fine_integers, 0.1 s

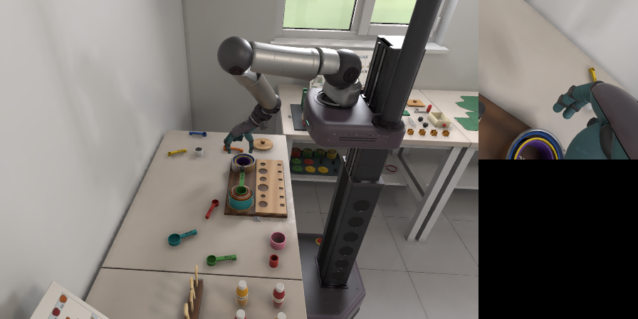R 377 -96 117, 0 0 -100, 100 0 0, 71, tips 15 4 125, 24 90 125, 6 90 125, -10 40 66, -22 39 59. Base. Camera 348 966 845, 2 -81 -59, -100 -4 2
37667,-9622,11699,22215,22171,-52,7132,1494,351,12452,2421,8966,12541,595,9000,12535,-984,4014,6564,-2168,3947,5918,0,0,0

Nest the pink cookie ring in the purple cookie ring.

37701,-9613,11755,22205,22213,-28,7172,1496,321,12450,2418,8984,12540,592,9018,12536,-988,4011,6529,-2147,3950,5923,-13,7,0
